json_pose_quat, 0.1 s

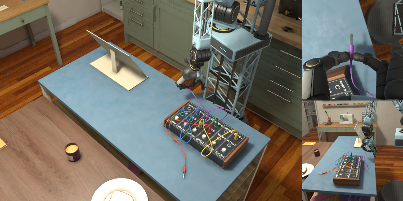R 430 159 89, 3 -24 -97, -98 19 -8, 5, tips 0 -19 158, 30 106 172, 0 10 160, -30 96 176. Base. Camera 1332 1197 1325, -38 -60 -70, -84 54 0
{"arm": {"position": [0.430, 0.159, 0.089], "rotation": [0.065, 0.628, -0.768, 0.106], "gripper": 0.005, "thumb": [0.000, -0.019, 0.158], "index": [0.030, 0.106, 0.172], "middle": [0.000, 0.010, 0.160], "ring": [-0.030, 0.096, 0.176]}, "base": [0.000, 0.000, 0.000]}

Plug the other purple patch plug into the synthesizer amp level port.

{"arm": {"position": [0.435, 0.168, 0.119], "rotation": [-0.003, 0.616, -0.785, 0.066], "gripper": 0.000, "thumb": [0.000, -0.010, 0.153], "index": [0.030, 0.107, 0.172], "middle": [0.000, -0.004, 0.152], "ring": [-0.030, 0.093, 0.176]}}
